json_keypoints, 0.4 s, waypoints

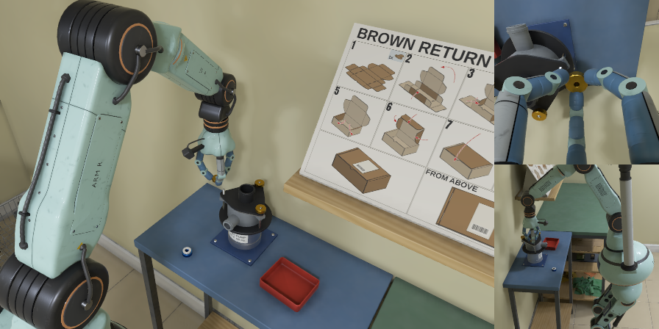R 457 74 203, 0 -1 -100, 61 80 -1, 20, tips 0 -18 147, 16 9 147, -16 9 147. Base. Camera -158 -442 834, 66 46 -59, 59 -81 4
{"arm": {"points": [457.3, 74.7, 323.3, 444.8, 57.8, 203.5, 469.3, 89.9, 203.2], "thumb": [0.0, -18.4, 146.7], "index": [15.6, 9.2, 146.8], "middle": [-15.8, 9.0, 146.7]}, "base": [0.0, 0.0, 0.000]}

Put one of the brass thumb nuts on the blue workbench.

{"arm": {"points": [461.9, 159.1, 266.1, 454.9, 148.4, 146.1, 468.0, 170.2, 146.1], "thumb": [0.0, -10.8, 143.7], "index": [5.4, 2.4, 141.4], "middle": [-6.5, 3.6, 141.6]}}
